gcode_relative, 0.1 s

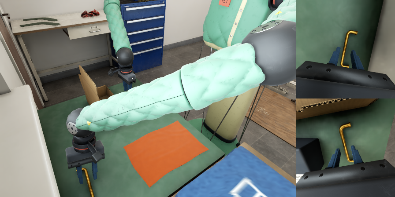R 590 -243 783, 0 1 -100, 7 -100 -1, 34. L 959 142 790, 19 24 -95, 98 -13 17, 34. Base. Camera 974 514 1374, -45 -65 -61, -83 56 1

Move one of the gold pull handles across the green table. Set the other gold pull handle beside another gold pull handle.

T1 G91 G1 X0.8 Y0.0 Z-5.9
T2 G91 G1 X0.2 Y0.2 Z-6.1
